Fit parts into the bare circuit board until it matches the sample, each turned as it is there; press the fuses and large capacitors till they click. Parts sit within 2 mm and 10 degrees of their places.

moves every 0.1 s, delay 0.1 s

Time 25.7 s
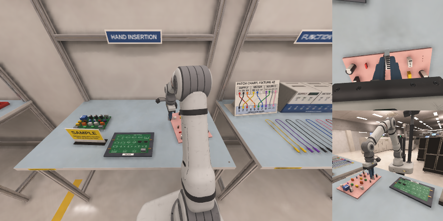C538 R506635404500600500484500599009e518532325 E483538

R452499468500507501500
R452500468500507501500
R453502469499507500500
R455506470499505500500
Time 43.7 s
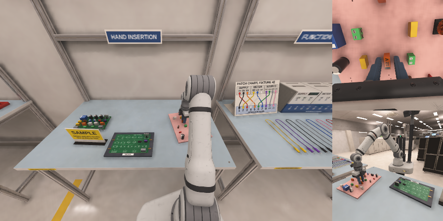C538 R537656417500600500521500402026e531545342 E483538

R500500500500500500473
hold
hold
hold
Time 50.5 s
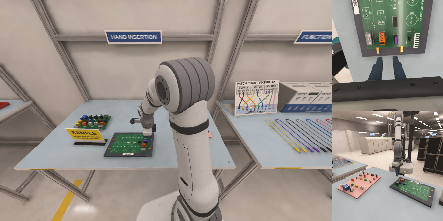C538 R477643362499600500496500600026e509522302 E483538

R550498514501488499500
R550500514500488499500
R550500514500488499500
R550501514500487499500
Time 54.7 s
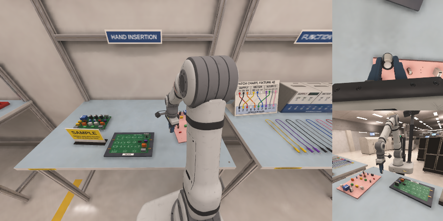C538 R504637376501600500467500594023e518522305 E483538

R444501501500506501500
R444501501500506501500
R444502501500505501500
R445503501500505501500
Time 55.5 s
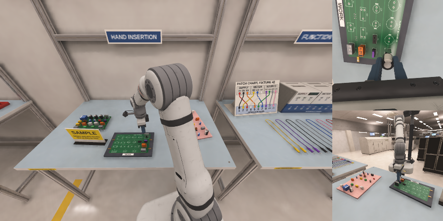C538 R460640377500600500480500598023e500529313 E483538

R493520500
R498513500500500500500
R500506500
R501502500
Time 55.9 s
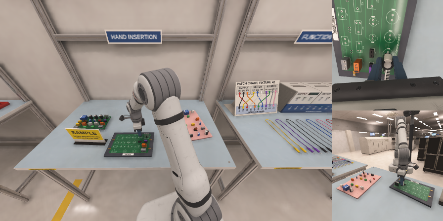C538 R455648377500600500480500598023e495532317 E483538

hold
hold
R500504500
R500507500
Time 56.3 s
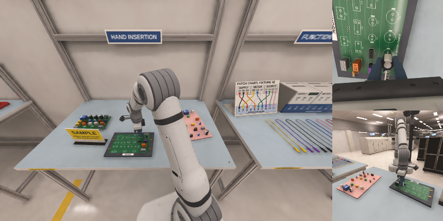C538 R455649377500600500480500598023e495532318 E483538

R500508500
R500507500
R500507500
R500508500
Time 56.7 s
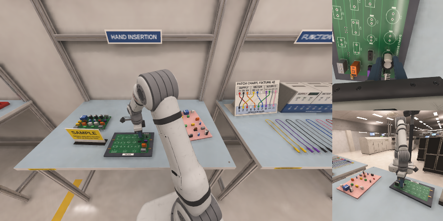C538 R455652377500600500480500598023e494534319 E483538

R500507500
hold
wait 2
R500506500
R500508500
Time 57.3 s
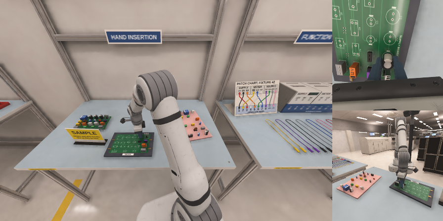C538 R455653378500600500480500598023e494534320 E483538

R500509500
R500508500
hold
hold
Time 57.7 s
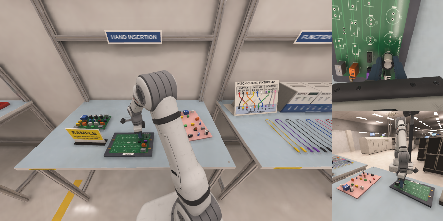C538 R455654378500600500480500598023e493534320 E483538

R500504500
R500500500
R500499500
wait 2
R500499500500500500510
R500499500500500500509
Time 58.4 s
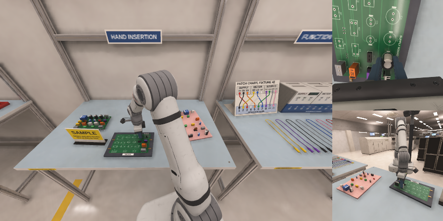C538 R455654377500600500480500598023e494534320 E483538

hold
hold
hold
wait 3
R500489500
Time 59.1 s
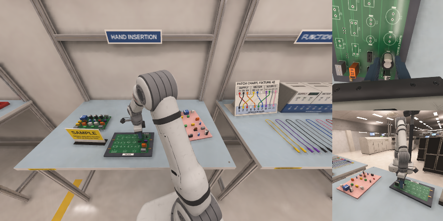C538 R455653377500600500480500598032e494534320 E483538

R503477500
R519474503
R537480506500500500488
R548488508
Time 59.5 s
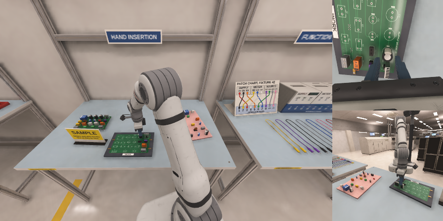C538 R459646378500600500480500598032e498531317 E483538

R553494508
R554498508
R554500509
R554500509
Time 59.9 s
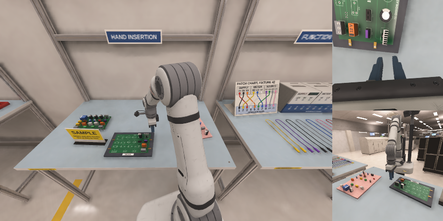C538 R483643382499600500480500598020e511527314 E483538

R554500509
R554500508
R553501508
R551502508
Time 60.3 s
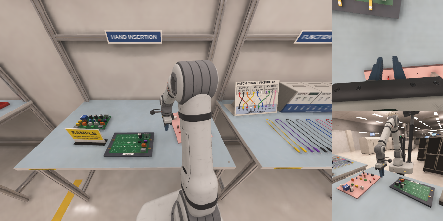C538 R504643385499600500480500598020e518526315 E483538

R547505507
R537509506
R527512505
R514512503
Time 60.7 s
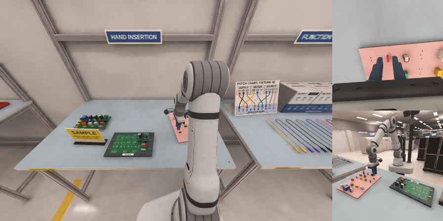C538 R525646388499600500480500598020e526528319 E483538

R505511500
hold
hold
hold
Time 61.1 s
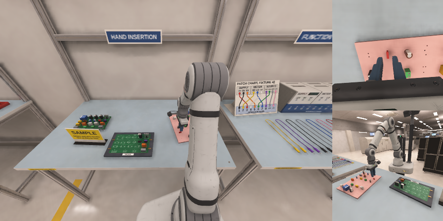C538 R527649388500600500480500598020e526528320 E483538

hold
R500508500
R500515500
R500517500
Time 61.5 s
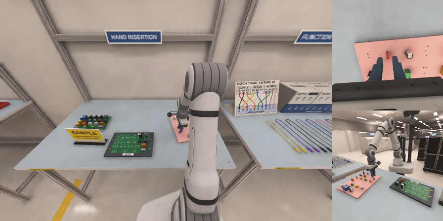C538 R527652388500600500480500598020e526530322 E483538

R500515500
R500512499
R500508499
R500504500
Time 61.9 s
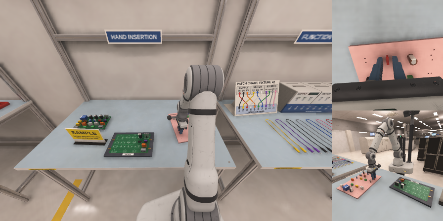C538 R527658388500600500480500598020e527532326 E483538

hold
hold
R500499500500500500480
hold
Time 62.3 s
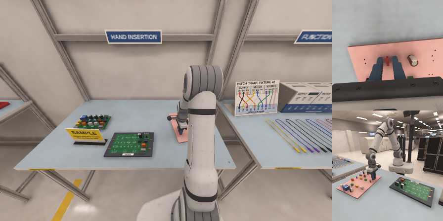C538 R527658388500600500480500598018e527532326 E483538

hold
hold
hold
hold
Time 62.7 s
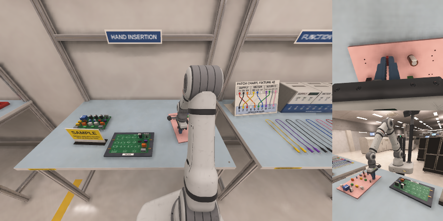C538 R527658388500600500480500598004e527532326 E483538

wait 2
R500495500
R499488500
R495475498
R488464496
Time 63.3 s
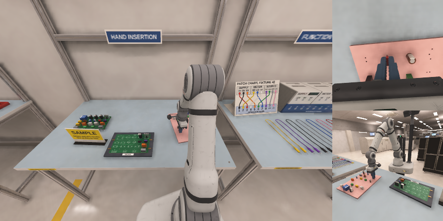C538 R526653388500600500480500598004e526529322 E483538

R474465492
R460473488500502500500
R451484485500504500500
R448493484499505500500
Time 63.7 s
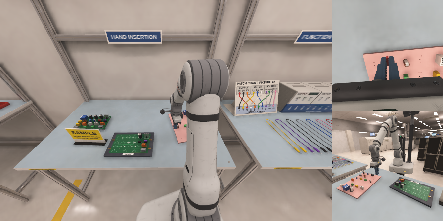C538 R514641385500600501482499598004e522525314 E483538

R448498484499505501500
R447500485500506501500
R447500484500506501500
R447500484500506501500
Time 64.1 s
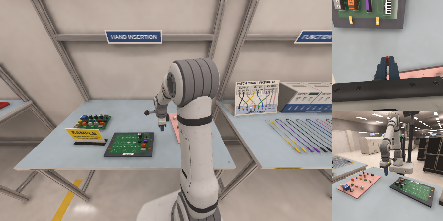C538 R488640377501600500492500600004e512524309 E483538

R447501484500506501500
R448502484500506501500
R450505485500504501500
R455509486500503500500
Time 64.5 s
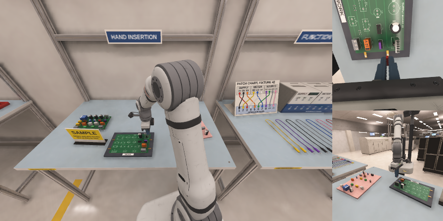C538 R469640371500600500499500600004e506525308 E483538

R467514490
R480518494
R491517497
R497513499
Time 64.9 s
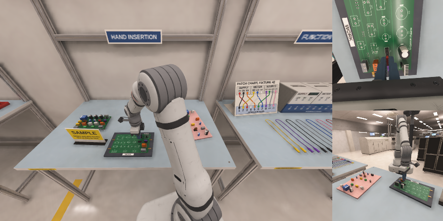C538 R456647367501600500501500600004e498528310 E483538

R500506500
R501502500
hold
R500500500
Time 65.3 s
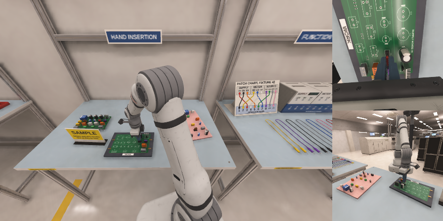C538 R456649367500600500501500600004e496529312 E483538

R500500500
R500503500
R500507500
R500508500
R501507500
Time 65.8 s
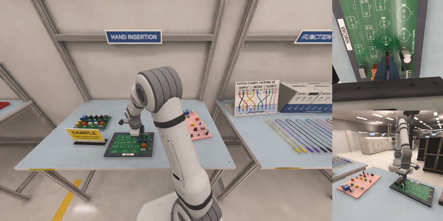C538 R456651367501600500501500600004e496530312 E483538

R501507499
R500508500
R500507500
R500506500499500500500
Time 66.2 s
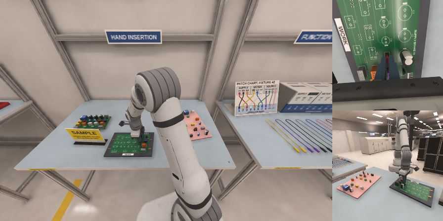C538 R456654367500600501501499600004e495531314 E483538

hold
hold
R500507500
R500509500
R500510500
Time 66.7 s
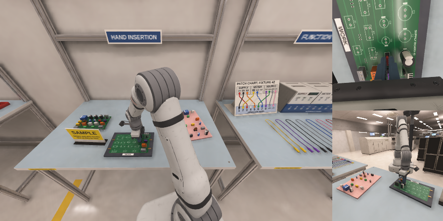C538 R456654367500600500501500600004e495531314 E483538

R500508500
hold
hold
R500504500
R500500500
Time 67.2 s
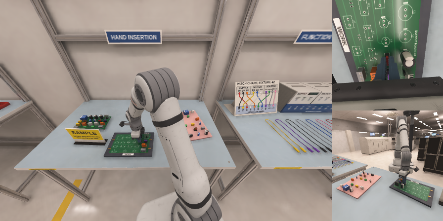C538 R456655367500600500501500600004e494531315 E483538

R500499500
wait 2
R500499500500500500510
R500499500500500500509
hold
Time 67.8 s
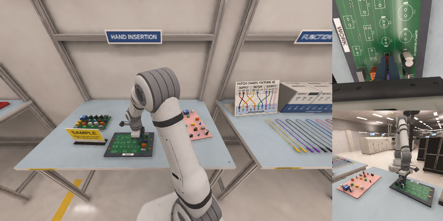C538 R456654367500600500501500600004e495531314 E483538

hold
hold
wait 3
R501488501
R505476504500499500500
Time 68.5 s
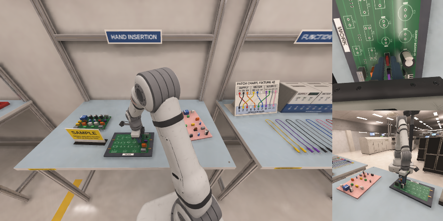C538 R456654367500600500501500600013e495531314 E483538

R518474516500493500500
R530479528500486500513
R533487532500474500500
R531494528500463500500
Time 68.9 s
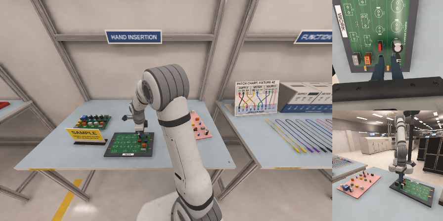C538 R463645374500600500490500600016e501528313 E483538

R526498524500457500500
R523500522501456499500
R521500521501456499500
R521500519500456500500
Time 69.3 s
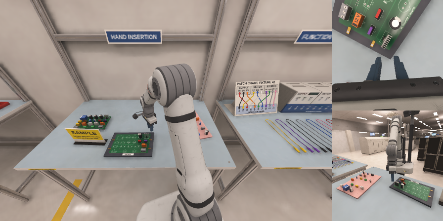C538 R475643384500600500436500577026e505529317 E483538

R521500520500456500500
R522500520500456500500
R521500520500456499500
R521501520501457499500
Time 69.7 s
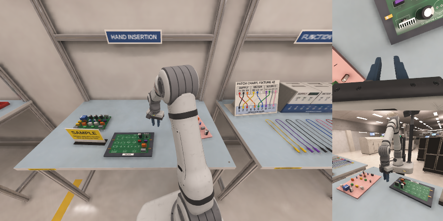C538 R484643393499600500402500521026e509531322 E483538

R521500520501457500500
R522500519500456500500
R522500520500456500500
R521500520501456499500
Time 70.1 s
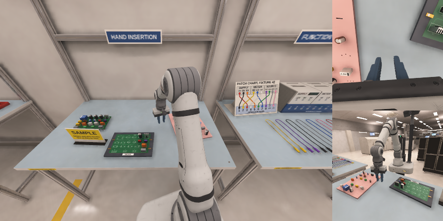C538 R494643403500600500414499450026e513535329 E483538

R521500520501456499500
R521500520500456500500
R522500520500457500500
R524500522501457500500
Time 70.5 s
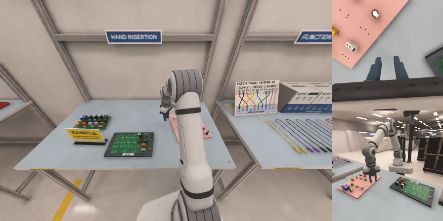C538 R502643411500600500455500411026e516537333 E483538

R528502525501460499500
R531505529500466499500
R528509526500479500500
R522512520500491500500
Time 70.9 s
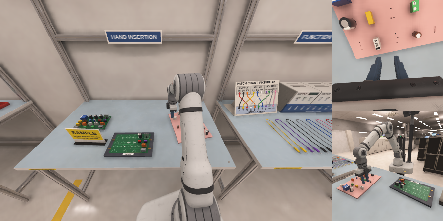C538 R514644422500600500512500401026e521543340 E483538

R512512511
R503511504
R500506500
hold
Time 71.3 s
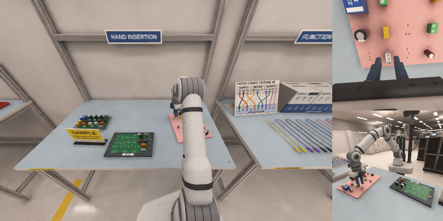C538 R520649427500600499520499402026e523548345 E483538

hold
hold
R498505499
R496511498
